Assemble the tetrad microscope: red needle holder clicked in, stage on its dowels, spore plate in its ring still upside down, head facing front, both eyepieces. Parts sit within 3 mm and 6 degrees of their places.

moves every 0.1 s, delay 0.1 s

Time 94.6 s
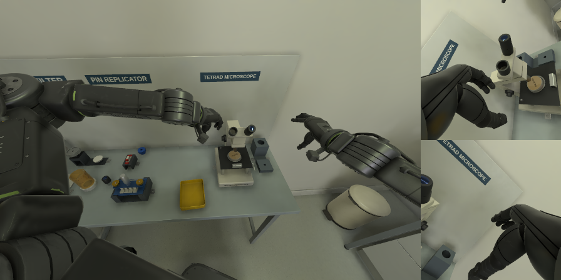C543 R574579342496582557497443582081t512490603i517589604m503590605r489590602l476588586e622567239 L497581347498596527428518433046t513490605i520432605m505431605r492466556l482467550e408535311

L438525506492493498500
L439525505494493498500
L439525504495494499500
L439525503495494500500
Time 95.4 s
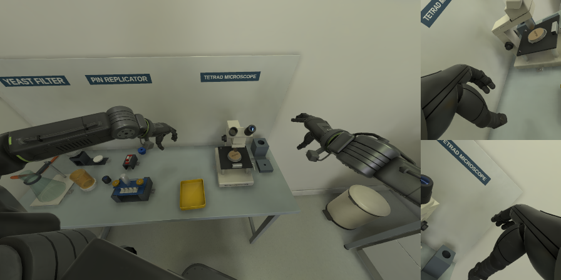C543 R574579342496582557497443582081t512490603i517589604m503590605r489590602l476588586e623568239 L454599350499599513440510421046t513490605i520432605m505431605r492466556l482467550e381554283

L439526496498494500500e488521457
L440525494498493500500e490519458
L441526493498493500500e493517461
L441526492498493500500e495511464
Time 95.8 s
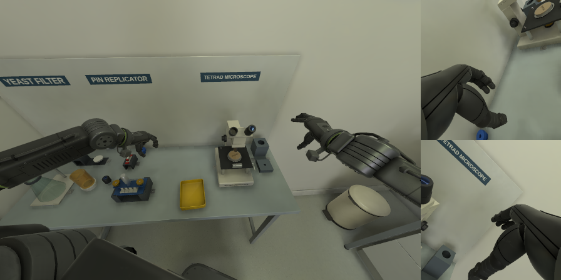C543 R574579343496582557497443582081t512490603i517589604m503590605r489590602l476588586e623567239 L433608349500599510446508416046t513490605i520432605m505431605r492466556l482467550e376561268

L440526491498493500500e497509467
L441526490498492500500e499508472
L441526489498491500500e500508475
L441527488497490500500e500506477
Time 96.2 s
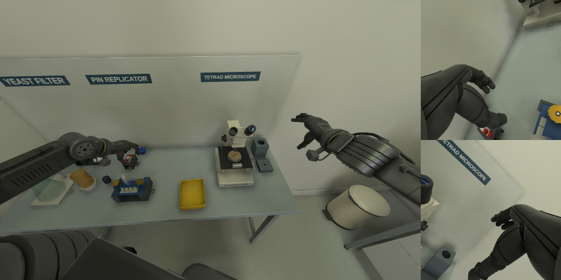C543 R574579343496582557497443582081t512490603i517589604m503590605r489590602l476588586e623568239 L412618346500600508454507412046t513490605i520432605m505431605r492466556l482467550e374565255

L441528488497490500500e501506482
L442528488497489500500e501505486
L444528488497488500500e501504491
L448527489497487500500e501505494
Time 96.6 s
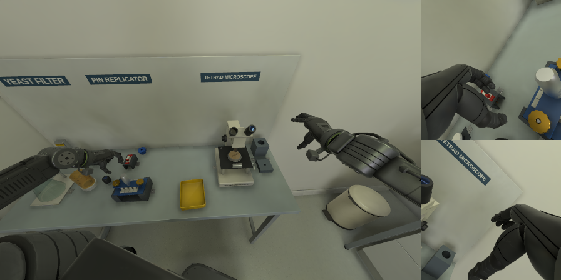C543 R574579343496582557497443582081t512490603i517589604m503590605r489590602l476588586e623567239 L392628342500600504465504406046t513490605i520432605m505431605r492466556l482467550e375567248

L454524490497488500500
L466518493498490500500
L477512494498493500500
L488505497
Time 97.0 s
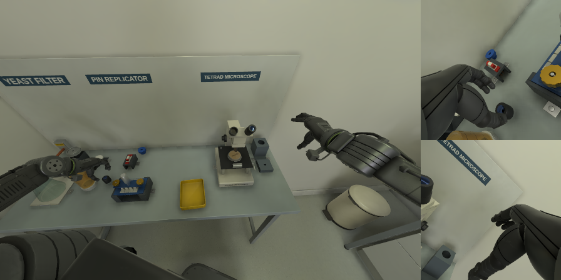C543 R574579343496582557497443582081t512490603i517589604m503590605r489590602l476588586e623567239 L377636339500600501478501402046t513490605i520432605m505431605r492466556l482467550e375569247

hold
hold
hold
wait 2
L502499498
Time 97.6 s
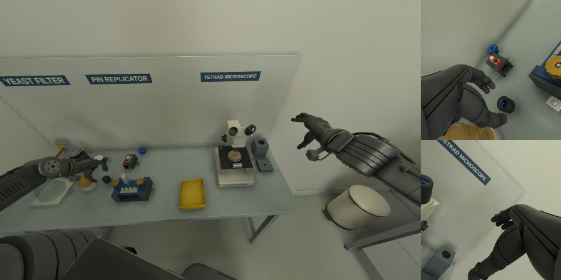C543 R574579343496582557497443582081t512490603i517589604m503590605r489590602l476588586e623567239 L375637339500600500480500402046t513490605i520432605m505431605r492466556l482467550e375569247

L503499498
hold
hold
hold
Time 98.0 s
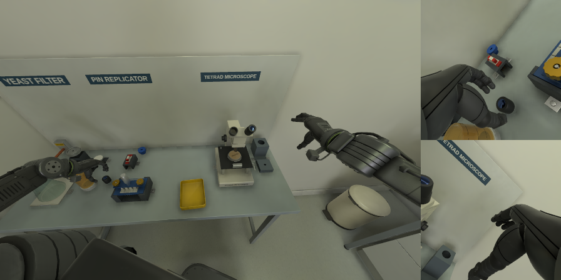C543 R574579343496582557497443582081t512490603i517589604m503590605r489590602l476588586e623567239 L375637339500600500480500402046t513490605i520432605m505431605r492466556l482467550e375569247

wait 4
L500503501
L499507502501500500500
L498514504
L497519505
L498521504
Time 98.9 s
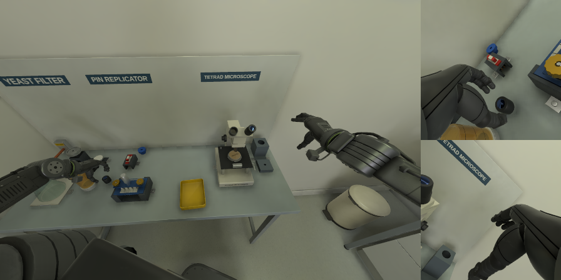C543 R574579343496582557497443582081t512490603i517589604m503590605r489590602l476588586e623567239 L375639340500600500480500402046t513490605i520432605m505431605r492466556l482467550e375569248

L499519502
L500516500
L500512499
L500508499
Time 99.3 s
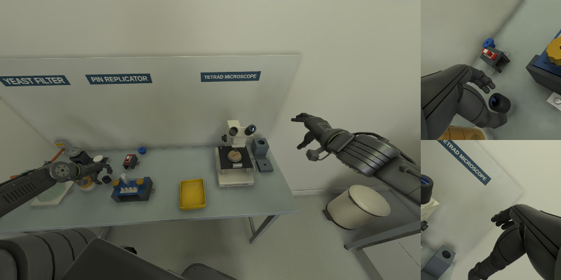C543 R574579343496582557497443582081t512490603i517589604m503590605r489590602l476588586e623567239 L374647341500600500480500402046t513490605i520432605m505431605r492466556l482467550e375570252

L501503499
hold
hold
hold
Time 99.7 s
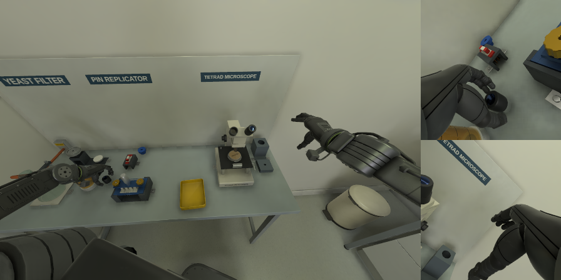C543 R574579343496582557497443582081t512490603i517589604m503590605r489590602l476588586e623567239 L374649341500600500480500402046t513490605i520432605m505431605r492466556l482467550e375571253

hold
Lt500499500i500501500m500501500
Lt500495500i500505500m500505500
hold
Lt500495500i500505500m500505500
Lt500496500i500505500m500505500
Lt500496500i500505500m500505500
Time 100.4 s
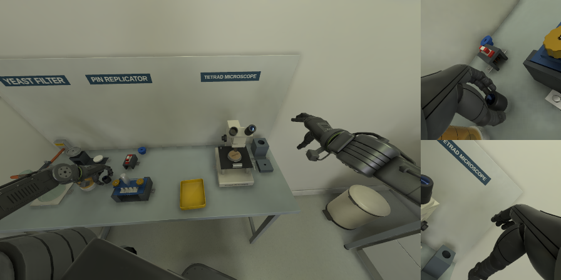C543 R574579343496582557497443582081t512490603i517589604m503590605r489590602l476588586e623567239 L374649341500600500480500402037t513485605i520436605m505436605r492466556l482467550e375571253

Lt500495500i500505500m500505500
Lt500495500i500505500m500505500
Lt500495500i500505500m500505500
Lt500500499i501500500m500503500
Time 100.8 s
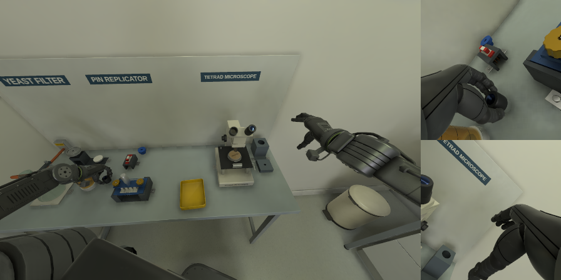C543 R574579343496582557497443582081t512490603i517589604m503590605r489590602l476588586e623567239 L374649341500600500480500402026t513481605i520442605m505442606r492466556l482467550e375571253

Lt500493498i500502499m500502498r500500499
Lt501487497i499505499m500504498r500500497l500500498
Lt501483496i499508498m500506497
Lm500507498l500500498
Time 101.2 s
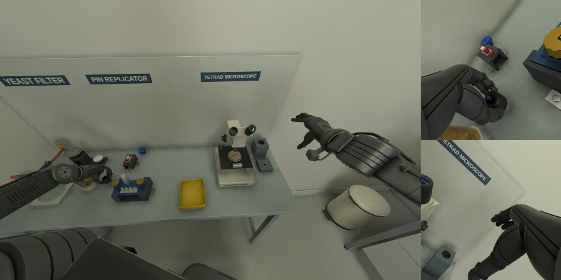C543 R574579343496582557497443582081t512490603i517589604m503590605r489590602l476588586e623567239 L374649341500600500480500402024t513480604i520443605m505443605r492466555l482467550e375571253

Lm500508498r500500498l500500498
Lr500500498
Lr500500498l501500498
hold
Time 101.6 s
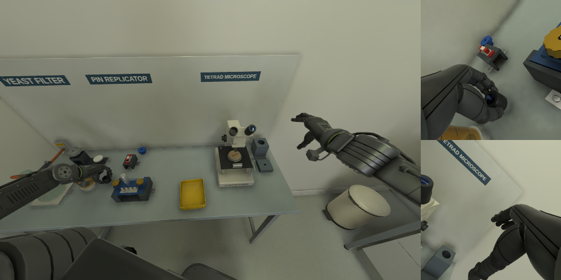C543 R574579343496582557497443582081t512490603i517589604m503590605r489590602l476588586e623567239 L374649341500600500480500402023t513479604i521443605m505443606r492466552l482467547e375571253

Lr500500498l500499498
hold
hold
Lr500499498l500500498
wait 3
Lr500499499l500499500
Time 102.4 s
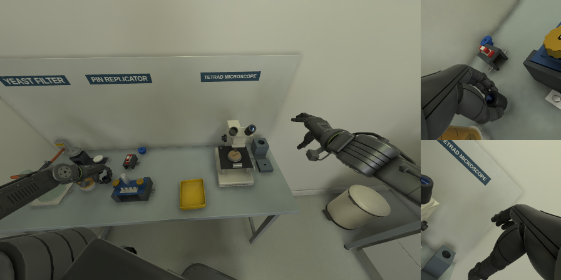C543 R574579343496582557497443582081t512490603i517589604m503590605r489590602l476588586e623567239 L374649341500600500480500402023t513479604i521443605m505443606r492465547l482465543e375571253

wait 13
L500493499
L501485499e500499494
L504472500500501500500
L510461502501503500500
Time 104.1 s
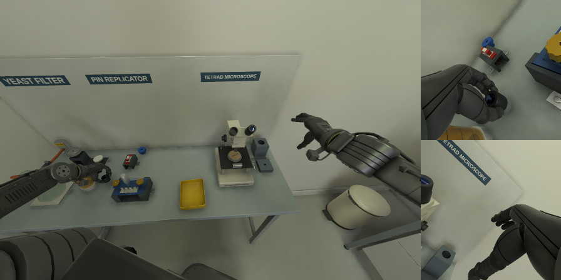C543 R574579343496582557497443582081t512490603i517589604m503590605r489590602l476588586e623568239 L374646341500600500480500402023t513479604i521443605m505443606r492464547l482465543e375571253

L522453505502508501500
L535451508502513502500
L545453509502516502500e499495502
L551456509502517501500
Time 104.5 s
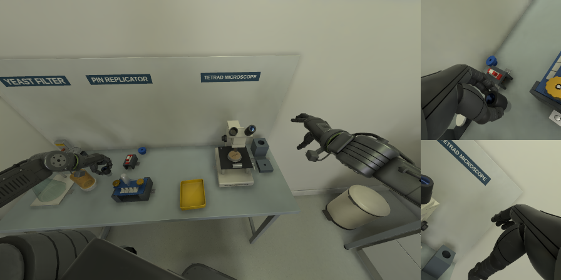C543 R574579343496582557497443582081t512490603i517589604m503590605r489590602l476588586e623568239 L382631344499600502470502405023t513479604i521443605m505443606r492464547l482465543e375568250

L555460507503517501500
L558464506503516501500
L560468504502515501500
L562471502502514501500e500493520
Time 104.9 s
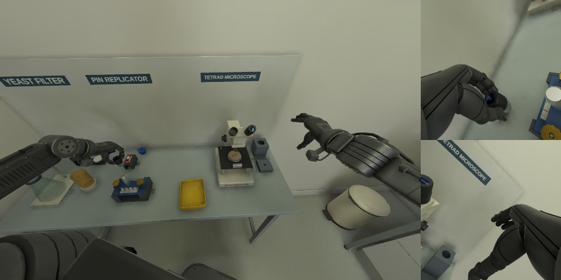C543 R574579343496582557497443582081t512490603i517589604m503590605r489590602l476588586e623568239 L401617347497600506452504412023t513479604i521443605m505443606r492464547l482465543e374566252

L563473501502513500500e501496522
L563474501503511500500
L563475501502510500500
L563475501502509501500
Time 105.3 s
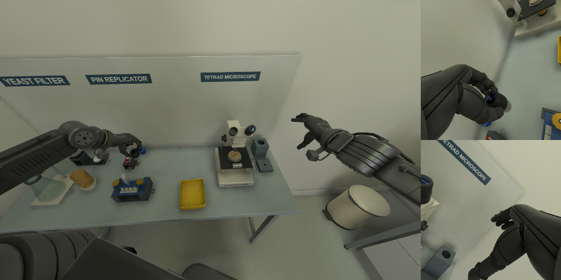C543 R574579343496582557497443582081t512490603i517589604m503590605r489590602l476588586e623568239 L423608348497600509439505421023t513479604i521443605m505443606r492464547l482465543e375563259

L563474501503508501500
L563474501503507500500
L563473501503507500500
L562473500504507500500t502485496m500508496r499499500
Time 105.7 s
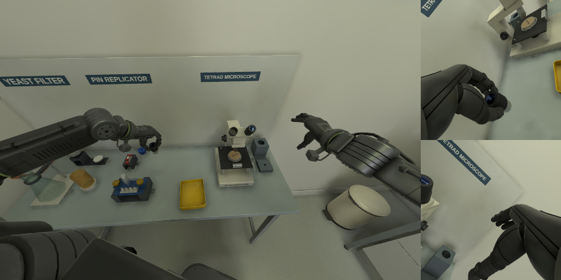C543 R574579343496582557497443582081t512490603i517589604m503590605r489590602l476588586e623568239 L445599349497599512432506427023t513479604i521443605m505443606r492464547l482465543e377558272

L562473499505506501500
L562473499505506500500
L562472498506506500500e530473546
L562472497507506500500
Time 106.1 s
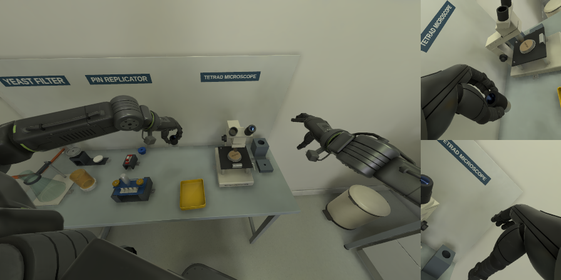C543 R574579343496582557497443582081t512490603i517589604m503590605r489590602l476588586e623568239 L466590349497598517427509433023t514479604i521443605m505444605r491464547l481465543e383551288

L562472495508506501500
L561473493509506501500
L561474491511507501500
L561475490513507501500e547474533
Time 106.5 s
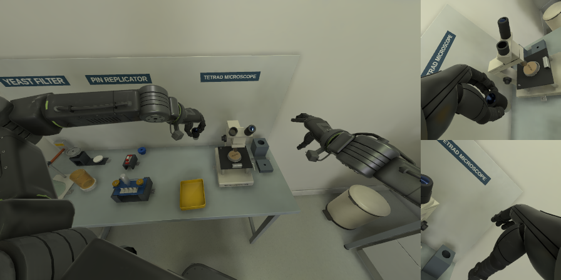C543 R574579342496582557497443582081t512490603i517589604m503590605r489590602l476588586e622568239 L488580348497596527422514439023t514479604i521443605m505444605r491464547l481465543e396542303

L559480490515507501500
L555485492516506501500
L551493495516505501500
L546498498516504501500
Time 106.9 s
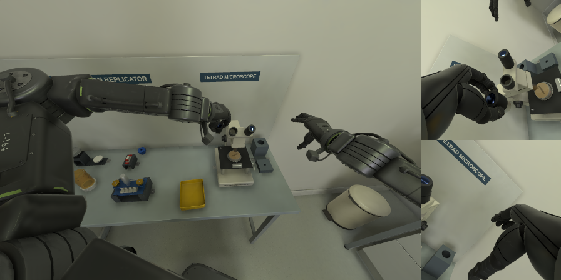C543 R574579342496582557497443582081t512490603i517589604m503590605r489590602l476588586e622567239 L508574346497590543417522449023t514479604i521443605m505444605r491464547l481465543e412533314

L536501500513502500500
L524502500510502500500e528499510
L512501500
L504500499
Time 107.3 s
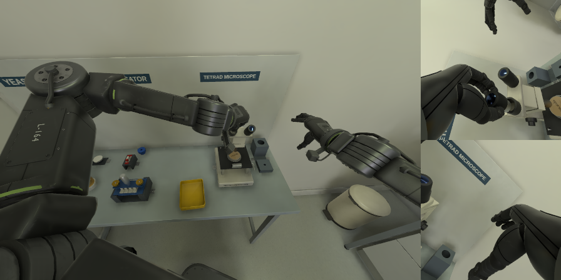C543 R574579342496582557497443582081t512490603i517589604m503590605r489590602l476588586e622567239 L520574346498583556415528455023t514479604i521443605m505444605r491464547l481465543e426532320

Lt500485496m500507498
hold
hold
hold
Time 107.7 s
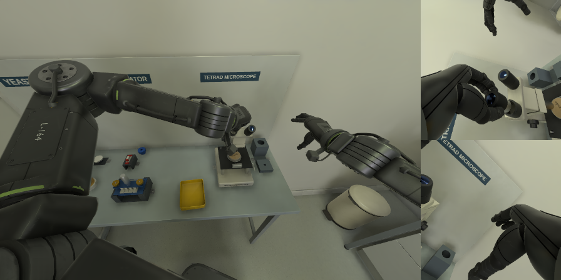C543 R574579342496582557497443582081t512490603i517589604m503590605r489590602l476588586e622568239 L521574346498582557415529456023t513479604i521443605m506444605r491464547l481465543e428532321

hold
L498499499
L497500499
hold
hold
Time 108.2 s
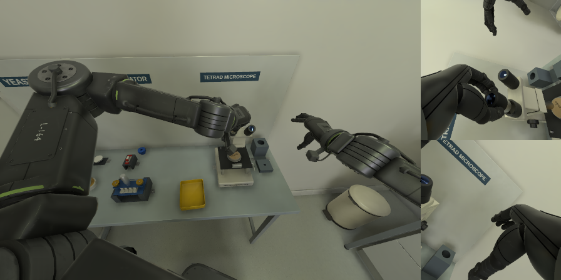C543 R574579342496582557497443582081t512490603i517589604m503590605r489590602l476588586e622568239 L521574346498582557415529456023t513479604i521443605m506444605r491464547l481465543e427532320

hold
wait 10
L499500499501500500500
L500502500
L500504500501500499500
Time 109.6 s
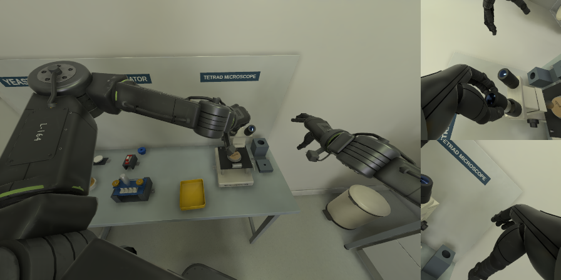C543 R574579342496582557497443582081t512490603i517589604m503590605r489590602l476588586e622568239 L521574346498582557415529456023t513479604i521443605m506444605r491464547l481465543e427532320

L500505501
L499505502
L499505503
L499505503
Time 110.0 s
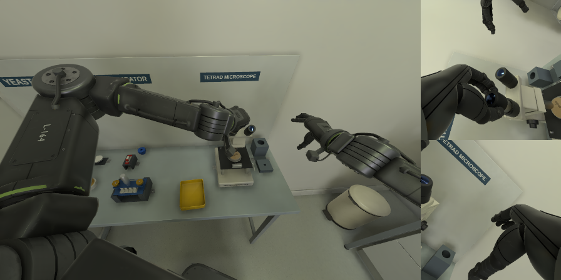C543 R574579342496582557497443582081t512490603i517589604m503590605r489590602l476588586e622568239 L521576347499582558415530456023t513479604i521443605m506444605r491464547l481465543e427534321

L499505503
L499506503
L499506503
L499505503
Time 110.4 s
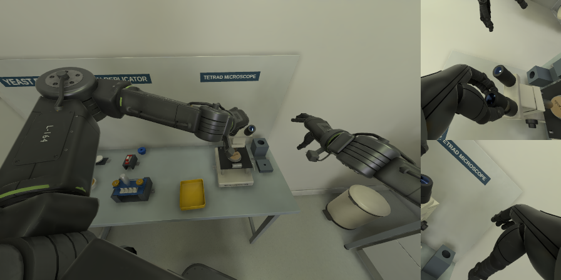C543 R574579342496582557497443582081t512490603i517589604m503590605r489590602l476588586e622568239 L521578349499582558415530456023t513479604i521443605m506444605r491464547l481465543e427535321

L499505503
L499505503
L499505503
hold
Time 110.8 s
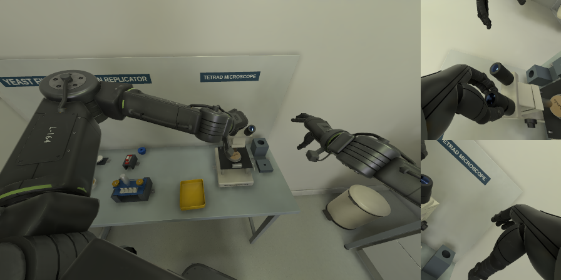C543 R574579342496582557497443582081t512490603i517589604m503590605r489590602l476588586e622568239 L521580350499582558415530456023t513479604i521443605m506444605r491464547l481465543e427536322

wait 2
Lt500490498i499505499m499505499
Lt500498500i500501500m500501500
Lt500501500i500499500m500499500
Lt500501500i500498500m501498500
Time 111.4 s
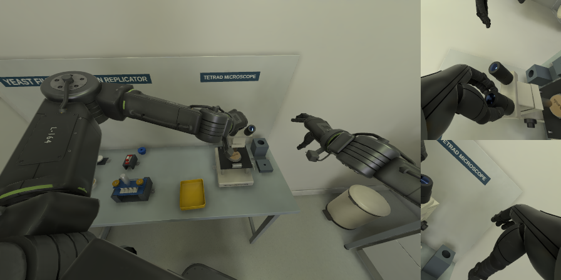C543 R574579342496582557497443582081t512490603i517589604m503590605r489590602l476588586e622568239 L521581351499582558415530456024t513480605i521443605m505443605r491464547l481465543e427537322

Lt500502500i500498500m500498500
Lt500502500i500497500m500497500
Lt500506500i500493500m500493500r500500501l500500501
Lt500506500i500493500m500492500r500502505l501502504
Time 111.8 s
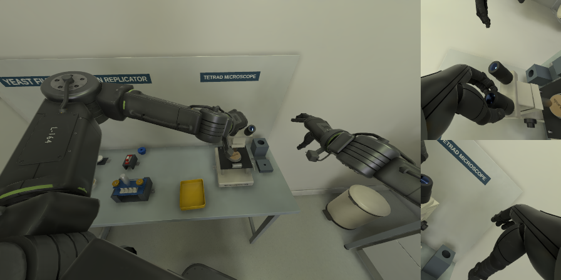C543 R574579342496582557497443582081t512490603i517589604m503590605r489590602l476588586e622568239 L521581351499582558415530456029t513482605i521441605m506441605r491464547l481465543e427537322

Li499495500r500501503l500501503
Lr501502503l501501504
Lr501502503l500501503
Ll501501502
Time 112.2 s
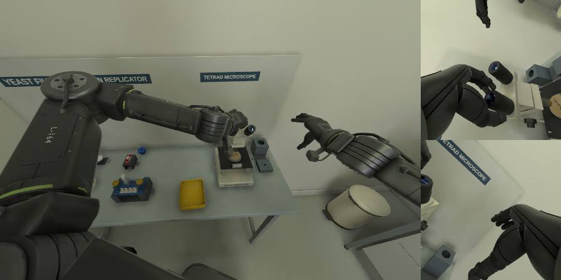C543 R574579342496582557497443582081t512490603i517589604m503590605r489590602l476588586e622568239 L521581351499582558415530456042t513488605i520434605m506433606r491465551l482466547e427537322

Lr500500502l500501502
hold
Lr500500501l500500501
Lr500500501
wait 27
L499496497
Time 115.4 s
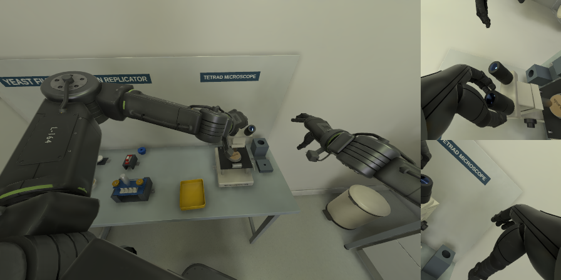C543 R574579342496582557497443582081t512490603i517589604m503590605r489590602l476588586e622568239 L521581351499582558415530456042t513488605i520434605m506433606r492467555l482467550e427537322

L499492493t500503500i500497500m500498500
L501483488t500508500i500491500m500492500
L505476482t500513500i500486500m500487500e507482497
L515469479t500516500i500484500m500484500
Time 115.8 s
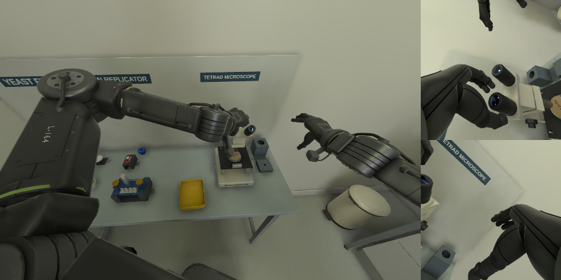C543 R574579342496582557497443582081t512490603i517589604m503590605r489590602l476588586e622567239 L521578348499582558415530456053t513493605i520428606m506428606r492467555l482467550e427536321

L524467477t500515499i500487499m500485500
L528469479i500492498
L526473481
L519480486e521482497
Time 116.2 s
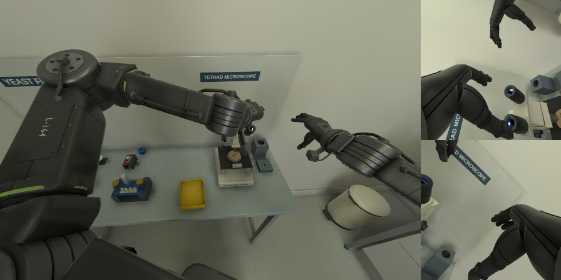C543 R574579342496582557497443582081t512490603i517589604m503590605r489590602l476588586e622567239 L529567341499582558415530456081t513509603i520413605m506411606r492467555l482467550e434528321

L512486490e514483495
L505492495i500497499
hold
hold
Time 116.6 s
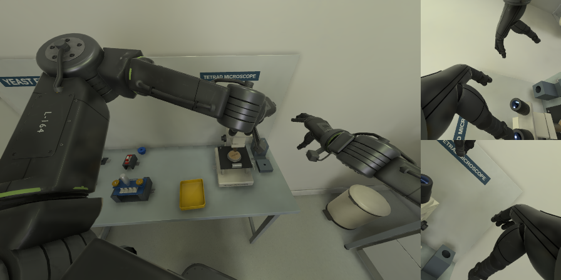C543 R574579342496582557497443582081t512490603i517589604m503590605r489590602l476588586e622567239 L534562338499582558415530456081t513510603i520413605m506410606r492467555l482467550e440522320

hold
hold
hold
hold
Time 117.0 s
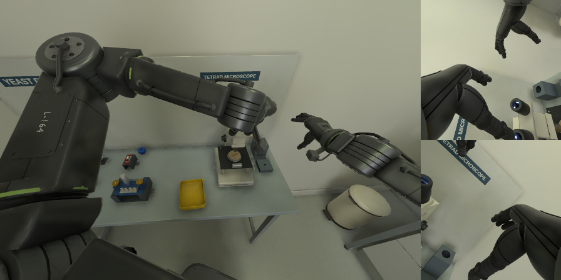C543 R574579342496582557497443582081t512490603i517589604m503590605r489590602l476588586e622567239 L534562338499582558415530456081t513510603i520412605m506410606r492467555l482467550e441521319

hold
hold
hold
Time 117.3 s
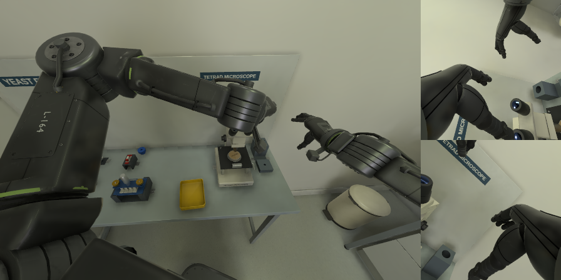C543 R574579342496582557497443582081t512490603i517589604m503590605r489590602l476588586e622567239 L534562338499582558415530456081t513510603i520412605m506410606r492467555l482467550e441522319

hold
hold
hold
hold
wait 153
done
